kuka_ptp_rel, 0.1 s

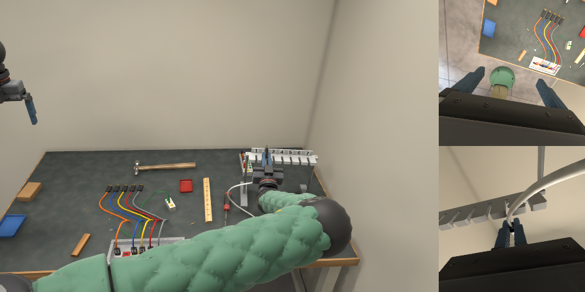R joints 84 76 -124 77 110 55 -9, 825 -857 277, 94 -20 27, 20 98 0, 10. L joints 101 25 -86 97 -79 97 -107, 759 -30 524, 0 0 -100, 0 -100 0, 110. Torso joints 823. Camera -152 -491 1003, 82 -15 -56, -16 -99 3

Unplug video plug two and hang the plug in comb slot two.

R: PTP_REL {A1 -0.26, A2 -0.64, A3 0.26, A4 -0.96, A5 0.05, A6 -0.20, A7 0.41}
R: GRIP(0.0)
L: PTP_REL {A1 0.02, A2 0.00, A3 0.02, A4 0.05, A5 0.01, A6 0.01, A7 0.05}
